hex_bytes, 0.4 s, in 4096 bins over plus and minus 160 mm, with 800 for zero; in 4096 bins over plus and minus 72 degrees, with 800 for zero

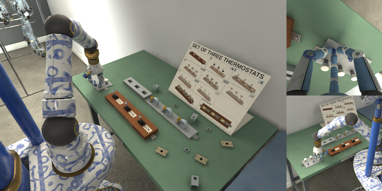R -280 679 911, -1 100 0, -61 0 80, 15, tips 0 -16 147, 13 8 147, -13 7 147. Base. Camera 1559, -1 65 76, 100 2 0

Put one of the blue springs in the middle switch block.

800800800800800800F8A80084C7FF7BC7D58008457E57FE800800800
